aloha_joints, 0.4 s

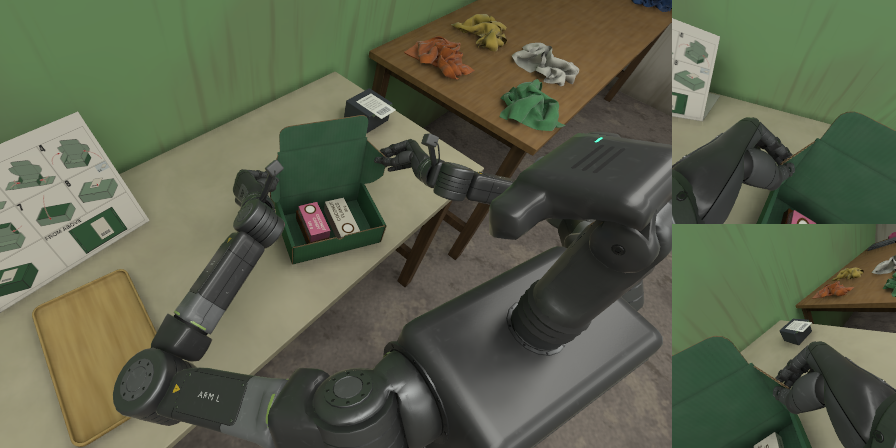R joints 50 52 -57 125 9 -71 136, 542 -176 973, 63 57 -53, 67 -74 1, 0, tips 16 38 124, 22 52 126, 4 50 124, -12 47 121, -28 49 109. L joints 53 43 -55 112 21 -55 117, 582 105 973, 43 -72 -54, -86 -51 0, 0, tips 16 -38 124, 21 -52 126, 4 -50 125, -12 -47 121, -28 -49 109. Torso joints 272. Base. Camera -16 330 1644, 49 -36 -79, -48 -87 10
[0.926, 0.750, -0.952, 1.952, 0.368, -0.968, 2.042, 0.00, 0.016, -0.038, 0.124, 0.021, -0.052, 0.126, 0.004, -0.050, 0.125, -0.012, -0.047, 0.121, -0.028, -0.049, 0.109, 0.877, 0.911, -0.993, 2.180, 0.160, -1.234, 2.371, 0.00, 0.016, 0.038, 0.124, 0.022, 0.052, 0.126, 0.004, 0.050, 0.124, -0.012, 0.047, 0.121, -0.028, 0.049, 0.109, 0.272, 0.000, 0.000, 0.000]

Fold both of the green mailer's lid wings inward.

[0.908, 0.548, -0.992, 2.007, 0.054, -1.385, 2.267, 0.00, 0.017, -0.057, 0.116, 0.020, -0.039, 0.121, 0.004, -0.046, 0.123, -0.012, -0.047, 0.120, -0.028, -0.048, 0.109, 0.906, 0.642, -1.054, 2.156, -0.046, -1.690, 2.476, 0.00, 0.017, 0.057, 0.117, 0.020, 0.038, 0.120, 0.004, 0.049, 0.124, -0.012, 0.045, 0.120, -0.028, 0.049, 0.109, 0.272, 0.000, 0.000, 0.000]
